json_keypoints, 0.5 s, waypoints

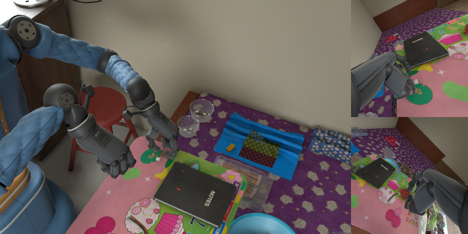R 608 2 486, 0 0 -100, 100 0 0, 1, tips 17 34 107, 25 59 109, 6 44 75, -13 40 67. L 618 241 285, 2 -26 -97, -99 -14 1, 7, tips 18 -30 107, 25 -63 109, 6 -44 75, -13 -41 67. Camera 963 -453 1254, -28 64 -72, 90 43 4
{"right": {"points": [608.5, 2.3, 606.1, 597.7, 2.1, 486.1, 618.8, 2.1, 486.0], "thumb": [17.2, 34.0, 107.2], "index": [25.0, 59.2, 109.1], "middle": [5.6, 43.8, 75.1], "ring": [-13.1, 39.9, 67.0]}, "left": {"points": [615.2, 272.4, 401.2, 604.5, 239.3, 285.6, 631.3, 243.1, 285.2], "thumb": [17.6, -29.8, 107.2], "index": [25.4, -62.7, 108.6], "middle": [5.6, -43.9, 75.3], "ring": [-13.1, -40.7, 66.7]}}

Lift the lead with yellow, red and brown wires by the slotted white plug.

{"right": {"points": [608.4, 2.3, 606.0, 597.8, 2.1, 486.0, 618.8, 2.1, 486.0], "thumb": [17.3, 33.8, 107.3], "index": [24.9, 59.4, 109.2], "middle": [5.6, 43.8, 75.8], "ring": [-13.1, 39.9, 67.1]}, "left": {"points": [615.1, 271.8, 372.7, 604.8, 238.4, 257.1, 631.4, 242.5, 256.6], "thumb": [17.6, -29.7, 107.2], "index": [25.4, -63.4, 108.5], "middle": [5.6, -43.9, 75.5], "ring": [-13.1, -40.7, 66.8]}}
